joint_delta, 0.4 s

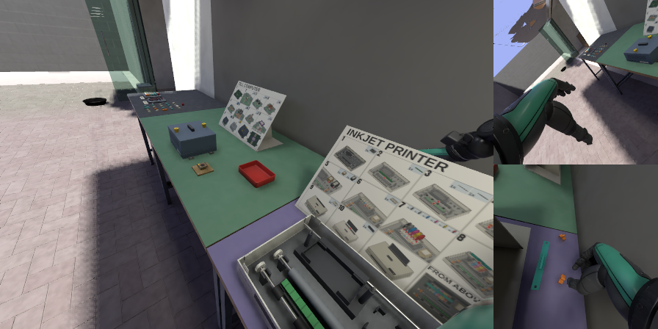R joints 24 111 -38 70 138 -49 -28, 414 -682 114, -7 11 -99, 98 -20 -9, 9, tips 15 30 125, 15 64 126, 7 44 74, -10 40 66, -21 39 60. L joints 77 70 -19 105 68 -88 20, 532 394 375, 34 1 -94, -94 -1 -34, 96, tips 15 12 123, 21 -106 124, 4 -106 125, -13 -107 122, -28 -104 102. Torso joints 198. Base. Camera 169 -31 441, 78 -30 -55, -32 -94 6

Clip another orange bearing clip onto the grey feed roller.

R501457475486491532480500t500500500i500500500m500500499r500500499l500500500 L500501501500501500500500 B500500500
